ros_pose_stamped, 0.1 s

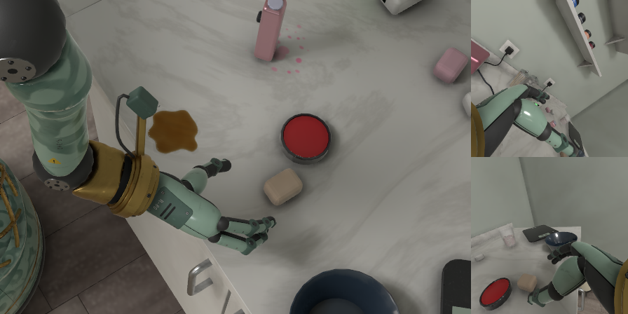R 476 -285 824, 76 24 -60, 30 -95 0, 66, tips 13 0 105, 18 79 106, 3 79 105. L 411 84 986, 27 -96 5, -96 -26 14, 81, tips 13 10 103, 18 -89 104, 3 -89 105. Camera 331 -531 1610, 18 34 -92, 96 -28 8
right_pose: {position: {x: 0.4763, y: -0.2851, z: 0.8236}, orientation: {x: -0.884, y: -0.136, z: -0.443, w: 0.067}}
right_gripper: {position: 0.0662}
right_thumb: {thumb_x: 0.0128, thumb_y: 0.0001, thumb_z: 0.1046}
right_index: {index_x: 0.0177, index_y: 0.0789, index_z: 0.1057}
right_middle: {middle_x: 0.0035, middle_y: 0.0788, middle_z: 0.1053}
left_pose: {position: {x: 0.4108, y: 0.0845, z: 0.9855}, orientation: {x: 0.576, y: -0.378, z: 0.546, w: 0.477}}
left_gripper: {position: 0.0806}
left_thumb: {thumb_x: 0.0127, thumb_y: 0.0102, thumb_z: 0.1033}
left_index: {index_x: 0.0178, index_y: -0.0890, index_z: 0.1043}
left_middle: {middle_x: 0.0034, middle_y: -0.0894, middle_z: 0.1053}

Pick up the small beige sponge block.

right_pose: {position: {x: 0.4775, y: -0.2849, z: 0.8233}, orientation: {x: -0.884, y: -0.136, z: -0.443, w: 0.067}}
right_gripper: {position: 0.0659}
right_thumb: {thumb_x: 0.0128, thumb_y: 0.0007, thumb_z: 0.1045}
right_middle: {middle_x: 0.0034, middle_y: 0.0790, middle_z: 0.1053}
left_pose: {position: {x: 0.4112, y: 0.0843, z: 0.9853}, orientation: {x: 0.575, y: -0.378, z: 0.546, w: 0.477}}
